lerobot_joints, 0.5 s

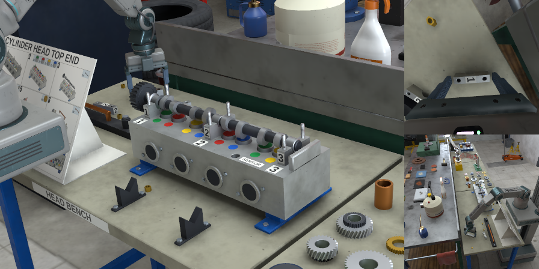R joints -24 63 -13 79 18 40 125, 638 171 24, 0 0 -100, 86 -51 -1, 96. Torso joints 601. Base. Camera -470 -1262 712, 61 67 -43, 71 -70 -9
{"j1.pos": -24.2, "j2.pos": 62.9, "j3.pos": -12.7, "j4.pos": 78.9, "j5.pos": 17.9, "j6.pos": 40.3, "j7.pos": 125.1, "grip.pos": 87, "t1.pos": 601.3, "forward.pos": 0.0, "left.pos": 0.0, "turn_left.pos": 0.0}

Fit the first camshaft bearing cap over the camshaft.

{"j1.pos": -24.2, "j2.pos": 62.9, "j3.pos": -12.7, "j4.pos": 79.0, "j5.pos": 18.0, "j6.pos": 40.2, "j7.pos": 125.0, "grip.pos": 67, "t1.pos": 601.3, "forward.pos": 0.0, "left.pos": 0.0, "turn_left.pos": 0.0}
